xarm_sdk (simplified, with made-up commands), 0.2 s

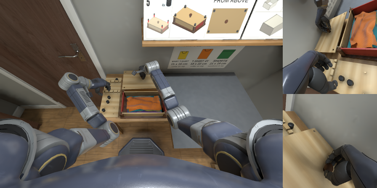R 625 -8 87, 0 0 -100, 94 33 0, 18, tips 14 31 123, 23 63 125, 3 66 126, -13 59 122, -28 61 109. L 459 250 128, 0 0 -100, -70 71 0, 40, tips 15 -20 125, 21 -74 125, 4 -74 125, -13 -75 122, -28 -77 109. Base. Head 0 60. Camera 101 1 724, 50 0 -87, 0 -100 0
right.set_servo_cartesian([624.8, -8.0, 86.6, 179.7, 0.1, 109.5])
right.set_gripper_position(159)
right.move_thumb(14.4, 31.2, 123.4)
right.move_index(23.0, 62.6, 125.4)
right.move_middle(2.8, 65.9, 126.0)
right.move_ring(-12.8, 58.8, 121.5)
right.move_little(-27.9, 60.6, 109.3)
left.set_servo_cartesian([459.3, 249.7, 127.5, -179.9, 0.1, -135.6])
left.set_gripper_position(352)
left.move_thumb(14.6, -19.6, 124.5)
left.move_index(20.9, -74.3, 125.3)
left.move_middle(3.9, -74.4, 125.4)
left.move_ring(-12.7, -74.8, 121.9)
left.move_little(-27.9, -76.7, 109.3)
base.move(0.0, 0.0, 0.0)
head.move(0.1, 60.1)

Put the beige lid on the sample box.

right.set_servo_cartesian([624.5, -7.4, 98.5, 179.9, 0.1, 109.6])
right.set_gripper_position(27)
right.move_thumb(18.5, 61.5, 110.3)
right.move_index(20.3, 44.8, 118.5)
right.move_middle(4.2, 52.5, 120.0)
right.move_ring(-12.8, 58.7, 121.5)
right.move_little(-27.8, 60.6, 109.4)
left.set_servo_cartesian([459.4, 249.7, 127.5, -179.9, 0.1, -135.6])
left.set_gripper_position(353)
left.move_thumb(14.7, -19.4, 124.5)
left.move_middle(4.0, -74.5, 125.4)
left.move_ring(-12.7, -74.9, 121.9)
left.move_little(-27.9, -76.8, 109.3)
base.move(0.0, -0.2, 0.0)
